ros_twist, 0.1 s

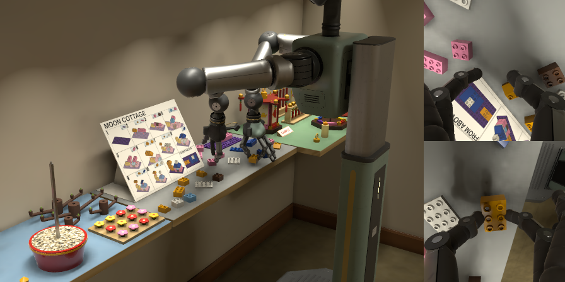R 340 28 817, -4 -1 -100, -98 -20 4, 24, tips 0 -22 144, 23 79 145, 0 20 146, -23 88 141. L 424 191 850, 17 -14 -98, -75 62 -22, 32, tips 0 26 145, 23 -100 131, 0 -24 146, -23 -96 135. Base. Camera -749 1889 1603, 54 -78 -32, -82 -57 0

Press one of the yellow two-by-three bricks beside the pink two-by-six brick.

right_twist: {linear: {x: 0.163, y: -0.053, z: 0.064}, angular: {x: -0.01, y: 0.00, z: -0.13}}
right_gripper: {position: 0.010}
right_thumb: {thumb_x: 0.000, thumb_y: 0.000, thumb_z: 0.000}
right_index: {index_x: 0.000, index_y: 0.000, index_z: 0.000}
right_middle: {middle_x: 0.000, middle_y: 0.000, middle_z: 0.000}
right_ring: {ring_x: 0.000, ring_y: 0.000, ring_z: 0.000}
left_twist: {linear: {x: 0.000, y: 0.000, z: 0.000}, angular: {x: 0.00, y: 0.00, z: 0.00}}
left_gripper: {position: 0.032}
left_thumb: {thumb_x: 0.000, thumb_y: 0.000, thumb_z: 0.000}
left_index: {index_x: 0.000, index_y: 0.000, index_z: 0.000}
left_middle: {middle_x: 0.000, middle_y: 0.000, middle_z: 0.000}
left_ring: {ring_x: 0.000, ring_y: 0.000, ring_z: 0.000}
cmd_vel: {linear: {x: 0.000, y: 0.000}, angular: {z: 0.00}}
